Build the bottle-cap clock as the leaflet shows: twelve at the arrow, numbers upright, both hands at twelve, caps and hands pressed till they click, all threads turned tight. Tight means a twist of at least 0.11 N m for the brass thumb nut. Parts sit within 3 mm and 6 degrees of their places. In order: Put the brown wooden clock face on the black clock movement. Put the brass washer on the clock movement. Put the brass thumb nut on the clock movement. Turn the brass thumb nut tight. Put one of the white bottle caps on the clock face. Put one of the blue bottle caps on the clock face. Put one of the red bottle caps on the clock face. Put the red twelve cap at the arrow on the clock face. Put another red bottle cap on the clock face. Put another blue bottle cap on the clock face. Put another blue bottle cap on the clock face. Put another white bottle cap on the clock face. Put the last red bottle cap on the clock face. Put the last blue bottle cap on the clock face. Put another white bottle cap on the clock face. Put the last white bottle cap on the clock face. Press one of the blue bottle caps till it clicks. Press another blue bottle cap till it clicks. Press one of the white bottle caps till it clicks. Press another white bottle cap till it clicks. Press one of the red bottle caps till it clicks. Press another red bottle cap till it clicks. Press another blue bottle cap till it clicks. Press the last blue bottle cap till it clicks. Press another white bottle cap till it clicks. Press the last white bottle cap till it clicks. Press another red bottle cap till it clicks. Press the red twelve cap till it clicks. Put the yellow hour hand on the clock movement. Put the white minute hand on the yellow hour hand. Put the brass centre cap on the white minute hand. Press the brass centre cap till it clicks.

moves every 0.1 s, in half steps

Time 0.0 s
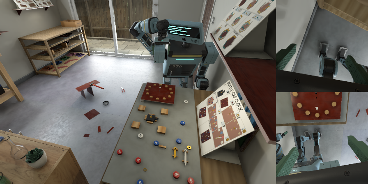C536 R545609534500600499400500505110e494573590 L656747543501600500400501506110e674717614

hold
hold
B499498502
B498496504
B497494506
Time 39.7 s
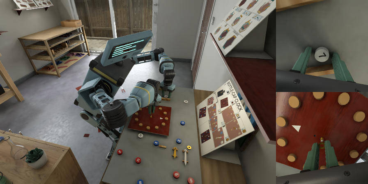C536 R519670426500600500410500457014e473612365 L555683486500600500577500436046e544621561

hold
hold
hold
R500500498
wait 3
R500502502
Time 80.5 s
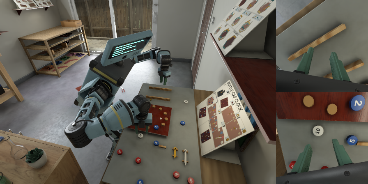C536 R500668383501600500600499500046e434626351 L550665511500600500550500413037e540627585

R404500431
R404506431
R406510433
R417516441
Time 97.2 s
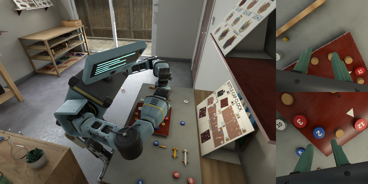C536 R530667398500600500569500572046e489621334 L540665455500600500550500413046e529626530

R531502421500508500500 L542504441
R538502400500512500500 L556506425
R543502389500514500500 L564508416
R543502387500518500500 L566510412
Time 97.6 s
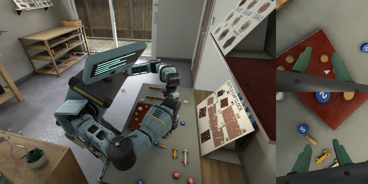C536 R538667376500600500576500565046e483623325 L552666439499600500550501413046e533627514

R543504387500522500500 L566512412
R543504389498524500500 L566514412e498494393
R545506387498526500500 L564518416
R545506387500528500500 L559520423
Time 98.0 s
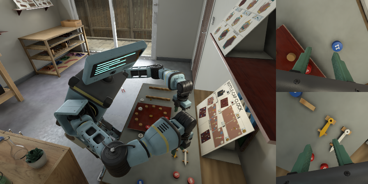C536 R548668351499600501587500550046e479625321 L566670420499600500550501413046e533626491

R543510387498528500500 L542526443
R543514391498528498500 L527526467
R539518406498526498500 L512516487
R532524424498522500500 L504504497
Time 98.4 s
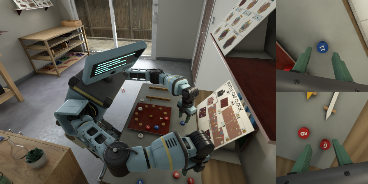C536 R556672329499600501595500531046e480627322 L571674414500600500550501413046e530629478

R520542456498512500500
R508556485498504498500
R502550498
R500534502
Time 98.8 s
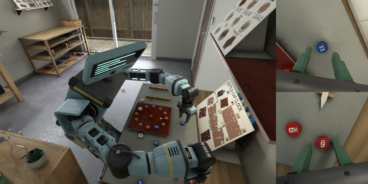C536 R558682325500600500596500528046e481631322 L571674414500600500550500413046e530629478

R502518502 L500500500
hold
hold
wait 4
R500498500
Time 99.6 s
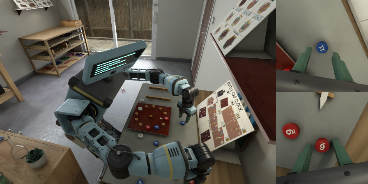C536 R558683325500600500596500528046e481632322 L571674414500600500550500413046e530629478

hold
hold
hold
R500500500500500500479
hold
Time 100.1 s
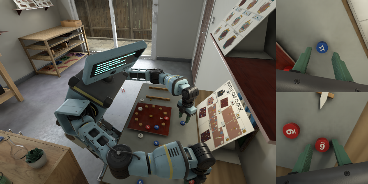C536 R558683325500600500596500528037e481632322 L571674414500600500550500413046e530629478

hold
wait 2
R500500500500500500495
R500488500 L500512500
R500466502e500478502 L500532500
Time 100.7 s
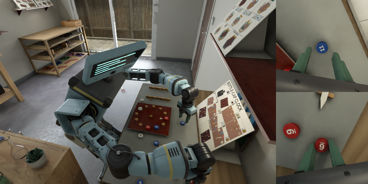C536 R558682325500600500596500528029e481632322 L571675414500600500550500413046e530629478

R489452521500492500500e493470495 L500544500
R469452554500480500500 L500540500
R451462580500470500500 L500526500
R441472597502464502500 L498514500
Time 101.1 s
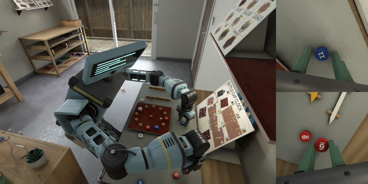C536 R552672335501600499591500540029e477626319 L571683414500600500550500413046e531633479

R437480607502460502500
R435486610502458502500
R435490610502460502500
R435490610502460502500
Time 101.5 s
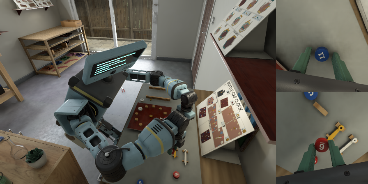C536 R539669358500600499575500566029e475625317 L571683414500600500550500413046e531633479

R435492612502458502500e512486514
R435496612502458502500
R435498612502458500500
R437498613502458500500
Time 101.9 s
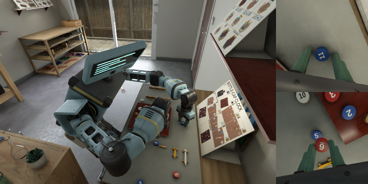C536 R524668382500600500551500586029e479623321 L571683414500600500550500413046e531633479

R437498611500458502500
R435500612500458502500
R435502610502458500500
R435504610502458500500e547490571
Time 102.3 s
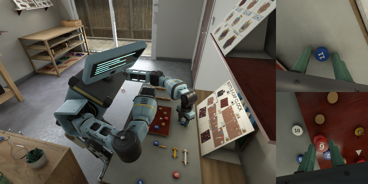C536 R510668406500600499522501598029e489621333 L571683414500600500550500413046e531633479

R437508609502460500500e546486581
R437510607500460502500
R445514592500466502500
R461516565502476500500
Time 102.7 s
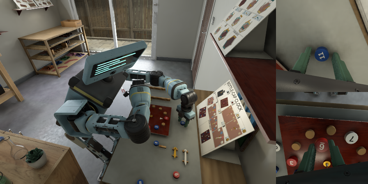C536 R497670429500600499493501600029e498619352 L571683414500600500550500413046e531634479

R479514538502486500500
R492508515
hold
hold
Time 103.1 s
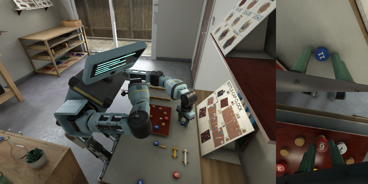C536 R494672434500600500487500599029e500620357 L571683414500600500550500413046e531634479

hold
hold
R498504498500498500500
R496512497500494500500
R496518499
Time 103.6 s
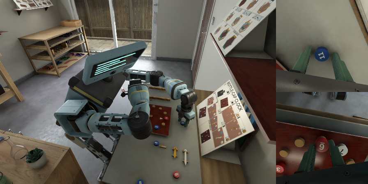C536 R493673433500600500484500599029e500621357 L571683414500600500550500413046e531634479

R498520500
R500522500
R500520500
R500512500
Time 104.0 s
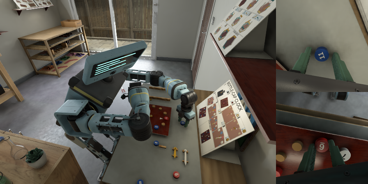C536 R493677433500600500485500599029e501623357 L571683414500600500550500413046e531634479

hold
R500504500
hold
R500504500500500500517 L500500500500500500479
hold
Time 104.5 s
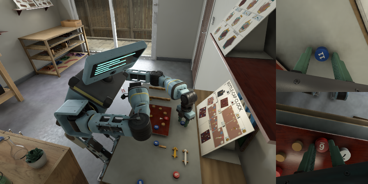C536 R493677433500600500485500599029e501623357 L571683414500600500550500413036e531634479

hold
hold
R500496500 L500496500
R501482496 L500478500500500500495
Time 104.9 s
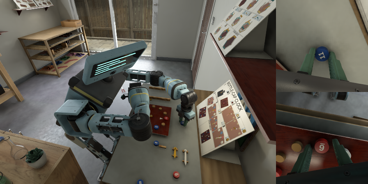C536 R493678433500600500484500599046e501624357 L571683414500600500550500413029e531633479

R502466488 L500458502500506500500
R502466456 L489450509500534500500e502470514
R503476418 L480452515500564500500e504470531
R506484392 L473464519500582502500e508482533
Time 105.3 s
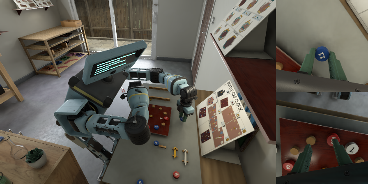C536 R494671424500600500485500599046e496621347 L569673416501600500527500404029e531628482

R508490382 L471476520500592502500e507488539
R506494378500500502500 L469484522500594502500
R506492376 L471482522500594502500
R504498376 L469494522502594502500
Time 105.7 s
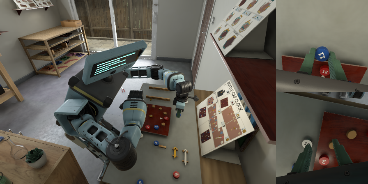C536 R496669398500600501485499599046e480624322 L562669420500600500459500409029e533626490

R506498376 L469494520500594500500
R506498376 L471496522500594500500e503500535
R506500378e396514436 L471496522500594502500e502496533
R506502378e398514450 L469498520500594502500
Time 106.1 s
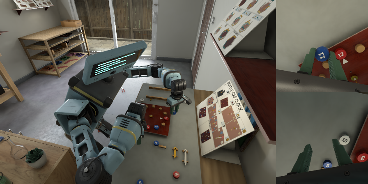C536 R497669371500600500485500599046e458629306 L556668425501600500410500457029e534627497

R508502378500500500500e402512461 L469500522500594502500
R508506378 L471504522500594502500
R506506378 L471504520500594500500
R506510380 L471510520500592500500
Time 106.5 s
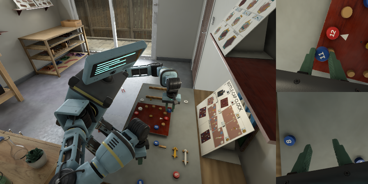C536 R498670344500600501485499599046e438632299 L549668430500600499404501526029e534629503

R507512388 L471512520500586500500
R505518414 L480516515500566502500e499504520
R503518444 L487516510502544502500e500506512
R503512474e494500497 L493510505500522500500e499504504
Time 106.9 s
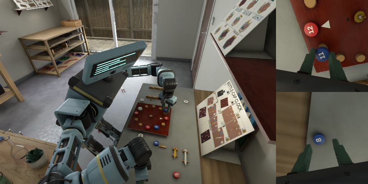C536 R499674325500600500485500599046e429634297 L545671433500600500428500570029e534631508

Le500502502
R502498500500500500500
hold
hold
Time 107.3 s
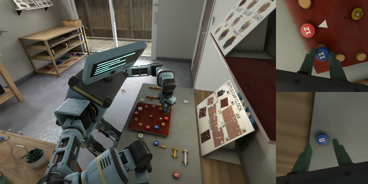C536 R500674323500600500485500599046e429634297 L544672433500600500430501572029e534631508

R500520502 L500506498500502500500
R499540504 L500512498
R500544502 L500518498
R500536500 L500520498
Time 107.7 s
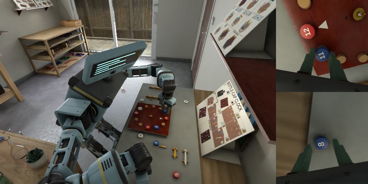C536 R499681324500600500485500599046e428635297 L544674433500600500431500572029e534632508

R500520500 L500522500
L500520500
L500512500
hold
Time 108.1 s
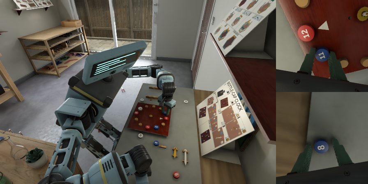C536 R499683324500600500485500599046e428636297 L544677433500600499431501572029e534634508

L500504500
hold
R500500500500500500479 L500504500502500500517
hold
hold
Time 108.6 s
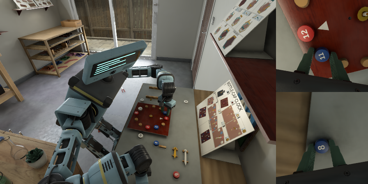C536 R499683324500600500485500599030e428636297 L544678433500600500431500572043e534634508

hold
R500496500 L502496500
R502478500500500500495 L504478503
R503458508500498500500 L509462507500496500500
